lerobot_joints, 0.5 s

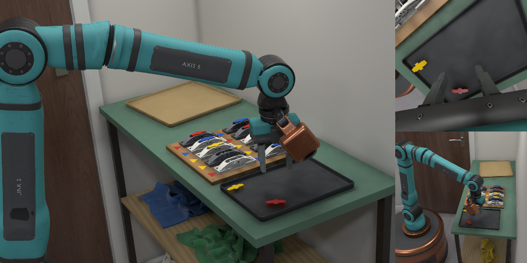R joints 15 4 105 0 71 93, 660 -164 71, 0 1 -100, 95 -32 0, 53. Camera -30 -1305 761, 36 84 -40, 90 -43 -9
{"j1.pos": 15.4, "j2.pos": 3.8, "j3.pos": 104.9, "j4.pos": 0.4, "j5.pos": 71.0, "j6.pos": 93.3, "grip.pos": 48}

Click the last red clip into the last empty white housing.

{"j1.pos": 22.3, "j2.pos": 2.7, "j3.pos": 109.5, "j4.pos": -0.1, "j5.pos": 67.8, "j6.pos": 95.0, "grip.pos": 48}
